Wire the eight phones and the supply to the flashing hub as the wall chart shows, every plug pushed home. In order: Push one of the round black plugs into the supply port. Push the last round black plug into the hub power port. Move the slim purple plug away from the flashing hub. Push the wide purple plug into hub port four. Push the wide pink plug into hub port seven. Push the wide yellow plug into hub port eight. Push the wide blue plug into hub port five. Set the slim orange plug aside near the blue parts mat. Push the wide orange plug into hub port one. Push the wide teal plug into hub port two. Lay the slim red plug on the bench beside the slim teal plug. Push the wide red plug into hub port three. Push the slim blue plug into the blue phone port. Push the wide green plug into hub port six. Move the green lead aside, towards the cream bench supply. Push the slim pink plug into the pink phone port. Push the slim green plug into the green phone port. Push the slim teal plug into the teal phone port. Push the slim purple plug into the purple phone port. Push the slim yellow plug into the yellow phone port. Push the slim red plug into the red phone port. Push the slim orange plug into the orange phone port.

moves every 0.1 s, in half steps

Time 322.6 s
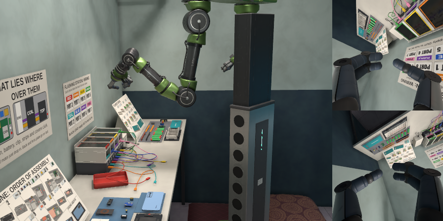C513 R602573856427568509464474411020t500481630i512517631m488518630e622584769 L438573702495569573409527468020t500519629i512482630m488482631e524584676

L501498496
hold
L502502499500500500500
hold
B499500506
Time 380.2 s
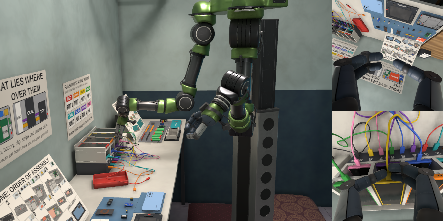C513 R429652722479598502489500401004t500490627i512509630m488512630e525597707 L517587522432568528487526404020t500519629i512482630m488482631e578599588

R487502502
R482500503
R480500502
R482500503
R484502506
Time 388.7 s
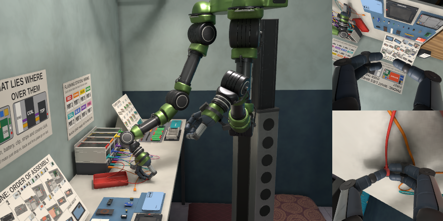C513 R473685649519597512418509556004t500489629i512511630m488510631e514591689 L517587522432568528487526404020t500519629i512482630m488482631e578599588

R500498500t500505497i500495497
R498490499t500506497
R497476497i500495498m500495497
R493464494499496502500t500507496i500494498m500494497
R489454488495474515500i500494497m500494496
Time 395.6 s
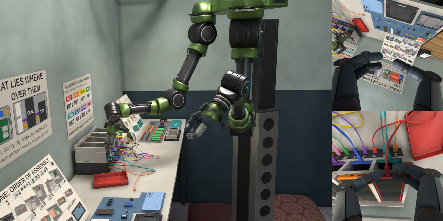C513 R423650677479597507489505401018t500482630i512517631m488518630e511590691 L517587522432568528487526404020t500519629i512482630m488482631e578599588

R510514503488500505500
R505510504m500497500
Rm500494499
hold
hold
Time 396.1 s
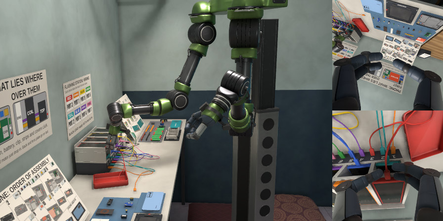C513 R424652677477597502489500401018t500482630i512517631m488518631e514592692 L517587522432568528487526404020t500519629i512482630m488482631e578599588

Rt500505500i500495500m500494499
hold
Rt500505500i500495500m500495500
Rt500505500i500495500m500495500
Rt500500499i500495500m500501500
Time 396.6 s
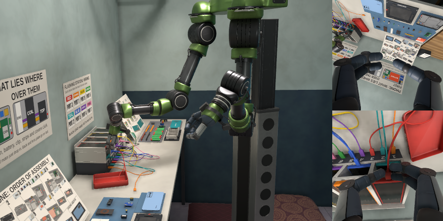C513 R424652677477597502489500401008t500487630i512511631m488513631e514592692 L517587522432568528487526404020t500519629i512482630m488482631e578599588

Rt500499499i500495500m500501499
Rt500508495i500495497m500494497
Rt500515491i500492494m500489494
R501502502501500498500t500519487i500489492m500485493
hold
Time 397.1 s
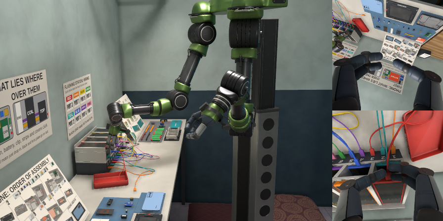C513 R424652677477597503489500401004t500489628i512509630m488512630e514592692 L517587522432568528487526404020t500519629i512482630m488482631e578599588

R499502502499500498500t500516489m500486493
R498502501499500498500
R493502502499500496500
R489502503
R484502504
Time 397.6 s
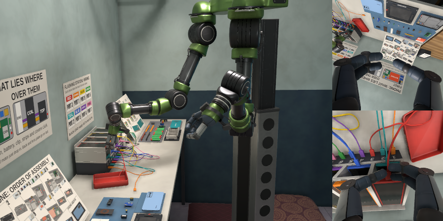C513 R424652677480598502489500401004t500490628i512509630m488512630e512591692 L517587522432568528487526404020t500519629i512482630m488482631e578599588

R482502503
R482502503
R482502505
hold
hold
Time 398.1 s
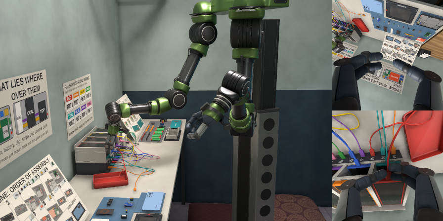C513 R423652677480598502489500401004t500490628i512510630m488512630e511591692 L518587522432568528487526404020t500519629i512482630m488482631e578599588

R489502503
R498502501
R500502500
R499502502
R499502502
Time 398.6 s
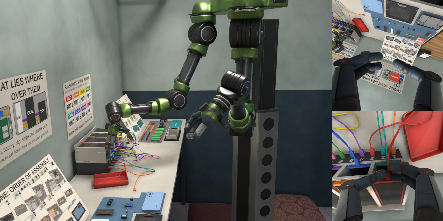C513 R423652677479598502489500401004t500490628i512509630m488512630e512591692 L517587522432568528487526404020t500519629i512482630m488482631e578599588

hold
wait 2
Rt500513491i500490493m500488493
Rt500505496i500497497m500495497
Rt500495501i500505500m500502500
Rt500492502i500508501m500505501
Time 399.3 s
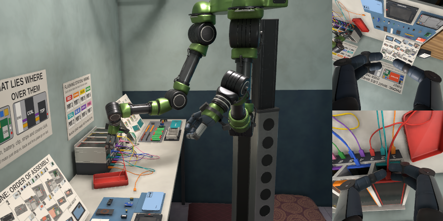C513 R423652677479598502489500401006t500489628i512511630m488513630e512591692 L517587522432568528487526404020t500519629i512482630m488482631e578599588

Rt500491502i500508501m500505501
Ri500505501m500505501
Rt500498501m500505501
Rm500505501
R502494499t500501500
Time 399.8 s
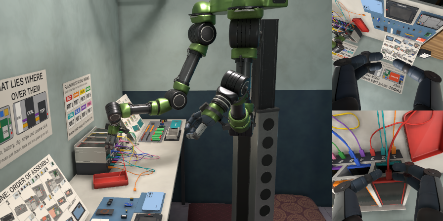C513 R423652677480598502489500401020t500481630i512518631m488517630e512591692 L517587522432568528487526404020t500519629i512482630m488482631e578599588

R509482498m500504501
R513466498
R519456499m500500499
R531452488500494500500m500498500
R550458471500480500500
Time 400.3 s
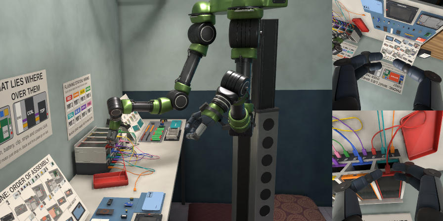C513 R426644676479598502490500400021t500481630i512518631m488520631e515592692 L517587522432568528487526404020t500519629i512482630m488482631e578599588

R563476450500462500500m500499500
R562500431502444499500
R555520420503432497500
R551530413506424495500
R549536412505420497500
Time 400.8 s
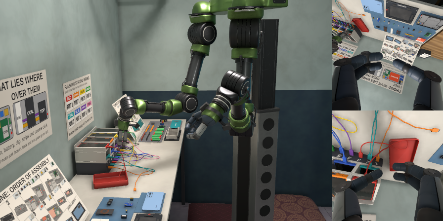C513 R439644660482598496532502405020t500481630i512518631m488518631e527596693 L517587522432568528487526404020t500519629i512482630m488482631e578599588

R547542414504420499500
R546546418504418501500
R543552419502418501500
R541560418501418502500
R541568420499418502500
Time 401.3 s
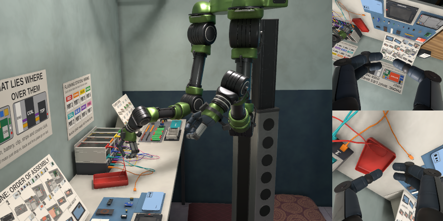C513 R449654641487599490582505443020t500481630i512518631m488518631e535598694 L517587522432568528487526404020t500519629i512482630m488482631e578599588

R540574422496420505500
R540580422494420507500
R537576432494428507500
R528564448494444507500
R520544466493464504500
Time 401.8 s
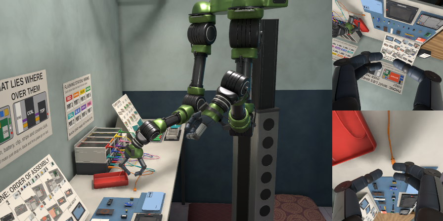C513 R457670624492598482600508497020t500481630i512518631m488518631e537599695 L517587522432568528487526404020t500519629i512482630m488482631e578599588

R511528483495478503500
R507514492
R502506499498496501500
hold
R501502502
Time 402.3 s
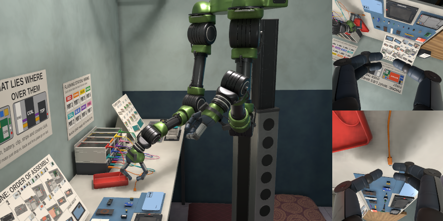C513 R458674621492597479599510507020t500481630i512518631m488518631e537599695 L517587522432568528487526404020t500519629i512482630m488482631e578599588

hold
hold
R502520499
R503536497500498500500
R503548497
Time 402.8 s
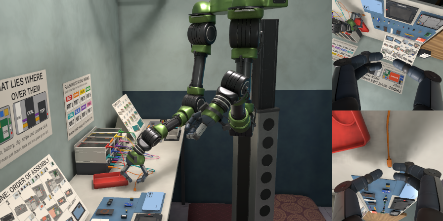C513 R459678620492597479599510508020t500481630i512518631m488518631e537598694 L517587522432568528487526404020t500519629i512482630m488482631e578599588

R503548497
R501540498
R502532501
R501522502
R501514502
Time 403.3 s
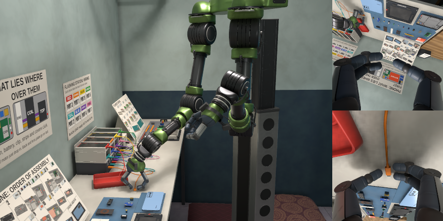C513 R459685620492597479599509508020t500481630i512518631m488518631e534598691 L517587522432568528487526404020t500519629i512482630m488482631e578599588

hold
hold
hold
R499504502
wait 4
R500502500t500505500i500496500m500496500
Ri500495500m500495500
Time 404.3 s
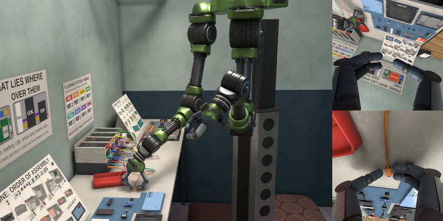C513 R459685620492597479599509508016t500483630i512516630m488517631e534597691 L517588522432568528487526404020t500519629i512482630m488482631e578599588

Rt500505500i500495500m500495500
Rt500505500i500495500m500495500
Rt500505500i500495500m500495500
Rt500505500i500495500m500495500
Rt500500499i500501500m500498500
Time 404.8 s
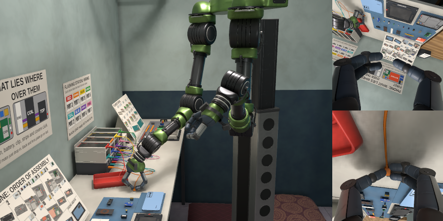C513 R459685620492597479599510508005t500489630i512511631m488511632e534597691 L517587522432568528487526404020t500519629i512482630m488482631e578599588

Rt500504497i500497498m500497498
hold
Rt500504498m500497498
Rt500504499i500496499
Rt500504498i500496498m500496497
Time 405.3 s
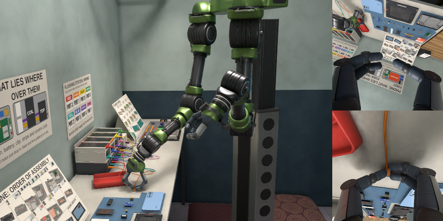C513 R459685620492597479599510508004t500490629i512511631m488511631e534597691 L517587522432568528487526404020t500519629i512482630m488482631e578599588

Rt500505498i500495498
R501498502m500495497
R501490504t500506497i500495497
R502476507i500494497m500494497
R502460513498502499500t500507496
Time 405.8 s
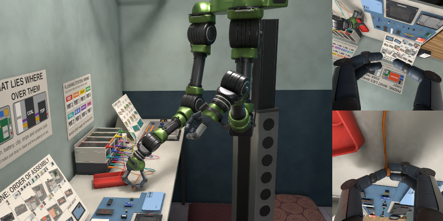C513 R459682620492597479599510508004t500490629i512511631m488511631e535598692 L517588522432568528487526404020t500519629i512482630m488482631e578599588

R508434523498512499500t500508495
R512408537500524500500
R516388565500542500500t500509494i500493496m500493497
R519380596500556500500
R517384626500574500500
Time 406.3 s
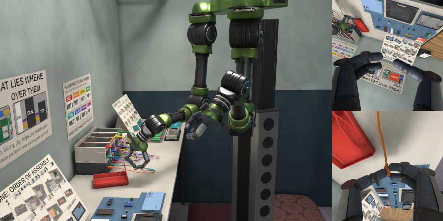C513 R462660634487597481598509480003t500490629i512511631m488511631e544600702 L517588522432568528487526404020t500519629i512482630m488482631e578599588

R510392647501586498500t500510493i500492496m500492496
R498408660501596498500
R484424666502600499500t500512492i500491495m500491495
R463446666502602499500
R445464661502600499500
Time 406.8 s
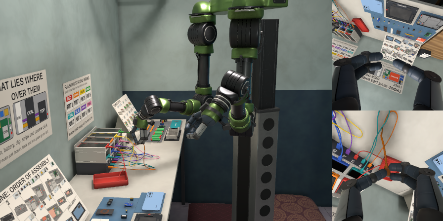C513 R458642669478597493559508420003t500490629i512511631m488511631e551600709 L517587522432568528487526404020t500519629i512482630m488482631e578599588

R425486638502592501500t500513490i500490494m500490494
R411502615501582502500
R400526597502576501500
R398542589502570501500t500514490i500489494m500489494
R418546571502554499500t500515489
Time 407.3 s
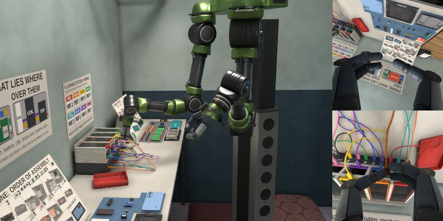C513 R438645693478597507502508400003t500490629i512511631m488511631e534599702 L517587522432568528487526404020t500519629i512482630m488482631e578599588

R443540552502536499500i500488493m500488493
R468528530502520499500
R482518518502510501500t500516488i500487493m500487493
R493510508502504501500
Rt500517487i500487492m500487492
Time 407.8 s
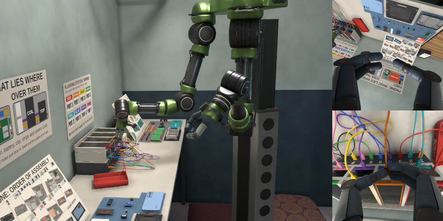C513 R432650699480597511489509401003t500491629i512511631m488511631e524596700 L517587522432568528487526404020t500519629i512482630m488482631e578599588

R499502502
hold
hold
R502502501
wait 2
R491502502
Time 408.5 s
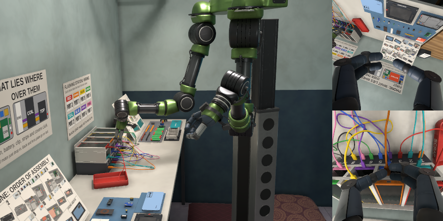C513 R431650699480597511489509401003t500491629i512511631m488511631e523596700 L517587522432568528487526404020t500519629i512482630m488482631e578599588

R480500502
R476500503
R478500504
R486502504
R489500503
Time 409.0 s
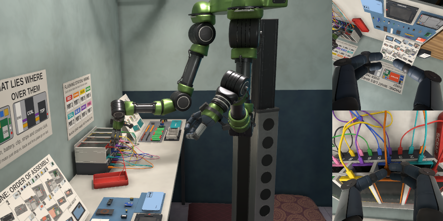C513 R427650699480597511489509401003t500491629i512511631m488511631e519595699 L517587522432568528487526404020t500519629i512482630m488482631e578599588

R493500502
R493502502
R491500503
R489500503
hold
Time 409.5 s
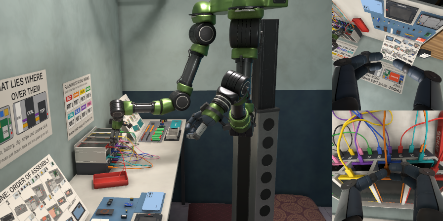C513 R426650699481597511489509401003t500491629i512511631m488511631e518594699 L517587522432568528487526404020t500519629i512482630m488482631e578599588

hold
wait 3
R489500503
R487500502
R487500502
hold
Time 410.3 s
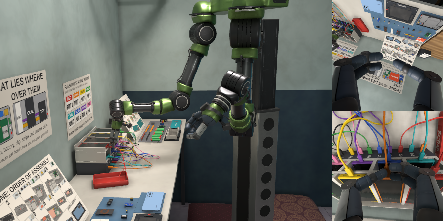C513 R425650700481598511490509401003t500491629i512511631m488511631e517594699 L517587522432568528487526404020t500519629i512482630m488482631e578599588

R493500502499502502500
R498500501
R500506500
hold
R500502500
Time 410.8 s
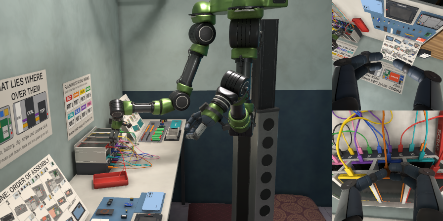C513 R425650700480597511489509401003t500490629i512511631m488511631e517594699 L517587522432568528487526404020t500519629i512482630m488482631e578599588

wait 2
Rt500513490i500490494m500490495
Rt500505497i500496498m500497498
Rt500499500i500501500m500501500
Rt500498500i500502500m500503500
Rt500496500i500504500m500504500
Rt500495500i500505500m500506500
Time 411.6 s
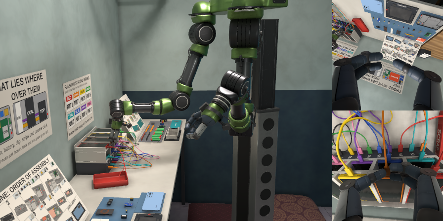C513 R425650700480597511489509401007t500488629i512513631m488511630e517594699 L517587522432568528487526404020t500519629i512482630m488482631e578599588

Rt500494500i500504500m500508501
Rm500509501
hold
Rm500509502
R501502498m500509502
R507506498491500503500m500509503
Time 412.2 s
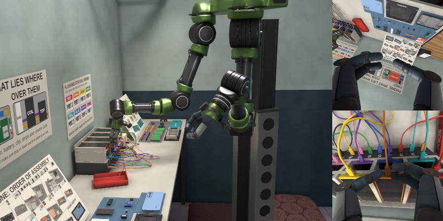C513 R425650700480597511489509401016t500483629i512516631m488514629e517594699 L517587522432568528487526404020t500519629i512482630m488482631e578599588

R511510499483500507500m500509503
R510512501484500506500
R508512502m500500501
Rm500495499
hold
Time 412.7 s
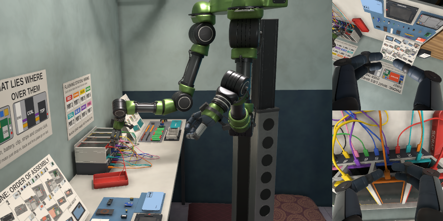C513 R426652699477597503489500401019t500483629i512516631m488522632e521596701 L517587522432568528487526404020t500519629i512482630m488482631e578599588

Rm500496499
Rt500505501i500495500m500494500
Rm500495500
Rt500505500i500495500m500495500
Rt500506500i500495500m500494500
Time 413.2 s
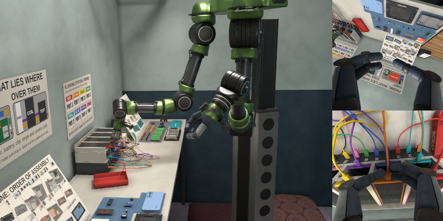C513 R427652699477597503489500401009t500487630i512512631m488514631e521596701 L517587522432568528487526404020t500519629i512482630m488482631e578599588

Rt500500499i500495500m500499500
Ri500494499m500500499
Rt500505497i500497498m500495497
R499502502t500513493i500493495m500490495
Rt500518489i500490493m500487493
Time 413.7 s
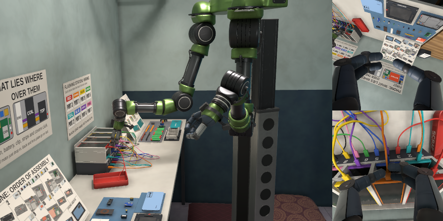C513 R426652699477597503489500401006t500488629i512509631m488512631e521596701 L517587522432568528487526404020t500519629i512482630m488482631e578599588

hold
R498502501499500498500t500516488i500488492m500486492
R495502503499500496500t500516488m500485492
R491502503t500514490i500489493m500487493
R486502504t500515489i500487492m500485492
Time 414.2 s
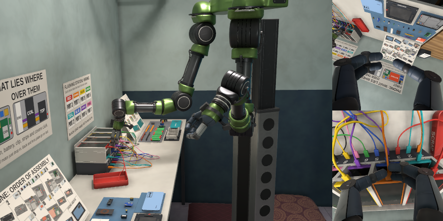C513 R426652699479598502489500401004t500490628i512509630m488513631e520595701 L517587522432568528487526404020t500519629i512482630m488482631e578599588

R482502503
R480500502
R480500504
hold
R482502505
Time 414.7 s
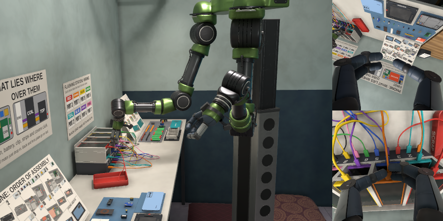C513 R426652700480598502489500401004t500491628i512509630m488513631e519595701 L518587522432568528487526404020t500519629i512482630m488482631e578599588

hold
R487502502
R493502502
R498502501
hold
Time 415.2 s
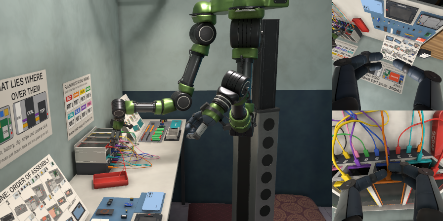C513 R426652700479598502489500401004t500490628i512509630m488513631e520595701 L517587522432568528487526404020t500519629i512482630m488482631e578599588

hold
hold
hold
hold
hold
